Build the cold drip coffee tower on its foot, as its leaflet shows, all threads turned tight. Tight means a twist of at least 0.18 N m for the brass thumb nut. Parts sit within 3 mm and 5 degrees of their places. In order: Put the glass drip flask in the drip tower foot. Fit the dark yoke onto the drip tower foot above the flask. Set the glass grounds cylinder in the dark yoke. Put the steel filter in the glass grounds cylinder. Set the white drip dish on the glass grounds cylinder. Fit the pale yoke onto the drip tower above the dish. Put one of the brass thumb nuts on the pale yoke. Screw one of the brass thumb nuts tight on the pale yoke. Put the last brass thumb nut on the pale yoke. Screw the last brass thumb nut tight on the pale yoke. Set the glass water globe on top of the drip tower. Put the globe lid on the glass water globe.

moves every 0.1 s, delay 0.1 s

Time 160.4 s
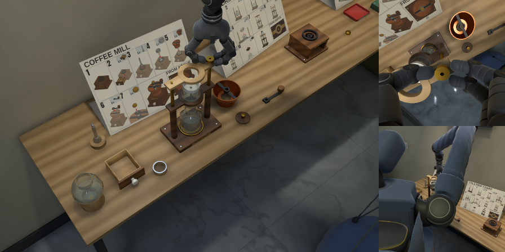C554 R514742493500600500597500524025t500476659i515523660m485523660e611600519

R501498497500451500500e497504500
R501498498500451500500e497505500
R501498499500451500500e497504500
R502499499500451501500e497504500
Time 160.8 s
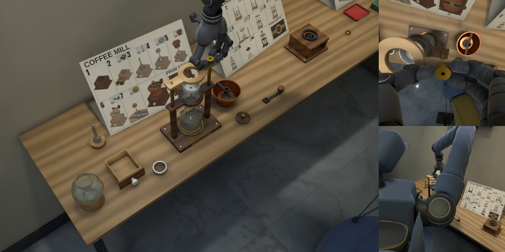C554 R514742492500600500565500576025t500476659i515523660m485523660e611600518

R502498498500451501500e498503500
R502498498501451501500e497504501
R501498498501454500500e497508504
R501499499500458500500e497514511
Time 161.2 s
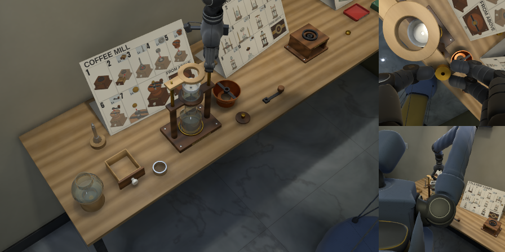C554 R515742492500600500492500600025t500476659i515523660m485523660e611600519

R501499499500463500500e497518515
R502499499500469500500e497518515
R502499499500478500500e496516511
R501498498500490500500
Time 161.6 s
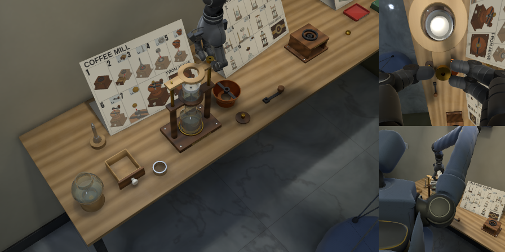C554 R515742492500600500448500585025t500476659i515523660m485523660e611605524

R501498498
hold
hold
R501499499500502500500t500506500i500495500m500495500e496509503
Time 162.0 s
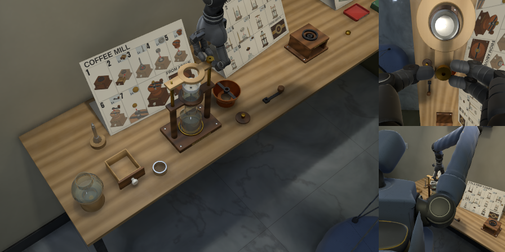C554 R515742492500600500440500580025t500476659i515523660m485523660e611606525

R501499499500504500500e496513507
R501499499500507500500m500495500e496515509
R500498499501509500500t500498500i500495500m500495500
R500498499501514500500i500501500m500495500e495513505
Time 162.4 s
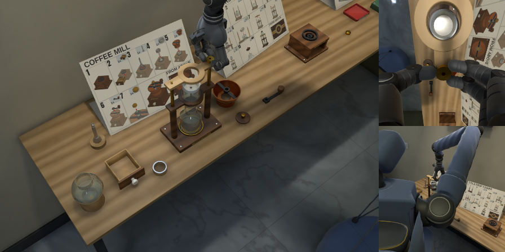C554 R515742492500600500445500583016t500480659i515519660m485519660e611609528

R500498498500519500500i500501500m500495500e496511504
R501499498500528500500t500502499i500499499m500499499e497509503
R500498498500536500500t500505498i500495499m500497498
R500498498500545500500t500508497i500493498m500495497
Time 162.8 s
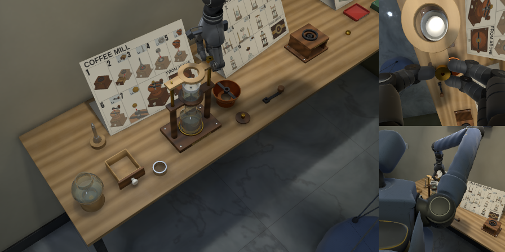C554 R515742493500600500470500595017t500478659i515519660m485516661e611612530

R500498499500550500500t500507497m500494497
R500499499500554500500t500507497i500494498m500493497e496518509
R500498499500554500500t500507497
R500498499500554500500
